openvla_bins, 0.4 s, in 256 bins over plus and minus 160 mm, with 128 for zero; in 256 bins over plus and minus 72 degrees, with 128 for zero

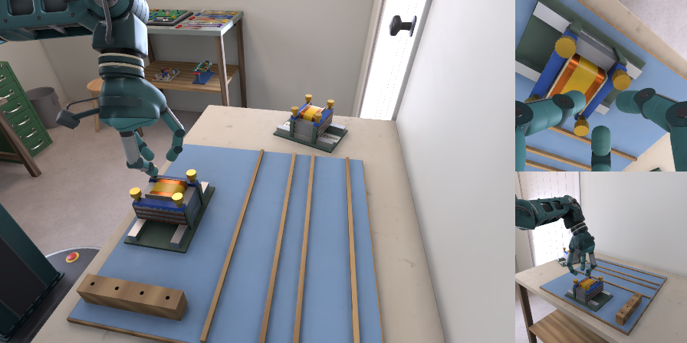R -181 -24 538, 10 69 72, 12 -72 68, 31, tips 0 -25 153, 21 12 152, -20 12 153. Base. Camera 455, -3 -77 -64

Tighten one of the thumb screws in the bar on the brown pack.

115 125 135 126 75 89 55 128 128 128 128 128 128 128 128 128 128 128 128
